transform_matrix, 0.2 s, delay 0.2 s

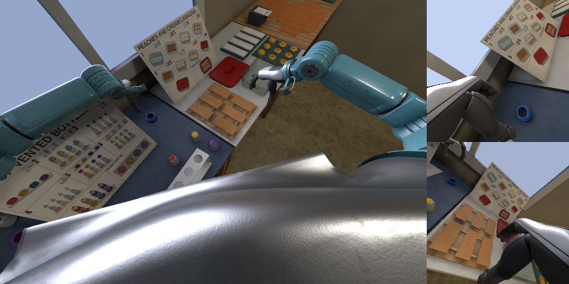R 452 -301 203, 1 0 -100, 93 36 0, 84, tips 15 -2 125, 21 97 125, 4 96 125. L 563 195 166, -1 0 -100, -99 -17 1, 68, tips 15 -5 124, 21 -89 125, 4 -88 125. Base. Camera 95 -15 646, 41 -10 -91, -25 -97 0
right matrix: -0.357 0.934 0.005 0.452 0.934 0.357 0.000 -0.301 -0.002 0.005 -1.000 0.203; gripper: 0.084; thumb: 0.015 -0.002 0.125; index: 0.021 0.097 0.125; middle: 0.004 0.096 0.125
left matrix: 0.172 -0.985 -0.009 0.563 -0.985 -0.172 -0.003 0.195 0.002 0.009 -1.000 0.166; gripper: 0.068; thumb: 0.015 -0.005 0.124; index: 0.021 -0.089 0.125; middle: 0.004 -0.088 0.125
base: 0.000 0.000 0.000

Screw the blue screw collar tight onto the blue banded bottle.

right matrix: -0.358 0.934 0.005 0.452 0.934 0.358 0.001 -0.301 0.000 0.005 -1.000 0.202; middle: 0.004 0.096 0.126
left matrix: 0.380 -0.925 0.002 0.596 -0.925 -0.380 -0.001 0.189 0.002 -0.002 -1.000 0.074; thumb: 0.015 -0.006 0.125
